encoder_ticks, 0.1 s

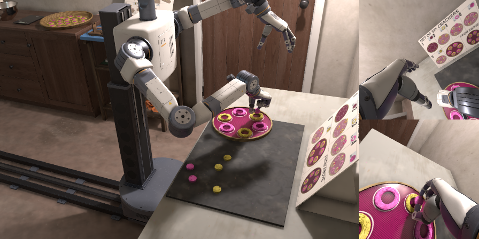R joints 56 26 -61 96 65 -67 -7, 545 3 46, 0 0 -100, 42 91 0, 15, tips 17 26 107, 18 66 108, 7 45 63, -10 42 56, -22 42 51. L joints 113 14 -85 82 76 -90 67, 599 -16 356, 0 0 -100, -100 0 0, 96, tips 15 12 123, 21 -106 124, 4 -106 125, -13 -107 122, -28 -104 102. Torso joints 640. Base. Camera 781 -1353 894, -35 76 -54, 92 38 -6
2689,2339,1350,3136,2783,1285,1973,15,17,26,107,18,66,108,7,45,63,-10,42,56,-22,42,51,3330,2206,1083,2980,2912,1027,2816,96,15,12,123,21,-106,124,4,-106,125,-13,-107,122,-28,-104,102,640,0,0,2048

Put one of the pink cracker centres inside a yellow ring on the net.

2684,2339,1348,3133,2780,1291,1969,0,17,30,105,18,62,106,7,45,63,-11,42,57,-22,42,50,3329,2206,1083,2980,2912,1027,2816,96,15,12,123,21,-106,124,4,-106,125,-13,-107,122,-28,-104,102,640,0,0,2048
